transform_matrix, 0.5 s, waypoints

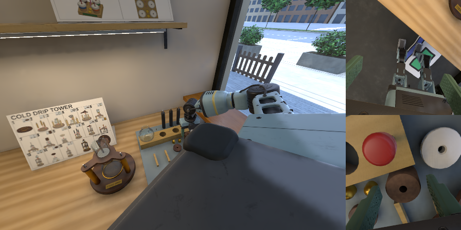R 372 -546 59, 0 0 -100, -56 -83 0, 63. L 329 159 468, 0 0 -100, 0 -100 0, 110. Base. Head -50 38. Camera 97 -66 634, 51 -60 -62, -77 -64 0
right matrix: 0.830 -0.558 0.002 0.372 -0.558 -0.830 -0.001 -0.546 0.002 0.000 -1.000 0.059; gripper: 0.063
left matrix: 1.000 0.000 -0.002 0.329 0.000 -1.000 0.000 0.159 -0.002 0.000 -1.000 0.468; gripper: 0.110
base: 0.000 0.000 0.000
head: -0.874 0.663

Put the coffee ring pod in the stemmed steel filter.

right matrix: 0.830 -0.558 0.004 0.372 -0.558 -0.830 -0.002 -0.546 0.005 -0.001 -1.000 0.057
left matrix: 1.000 0.000 -0.001 0.329 0.000 -1.000 -0.001 0.159 -0.001 0.001 -1.000 0.468
head: -0.874 0.661
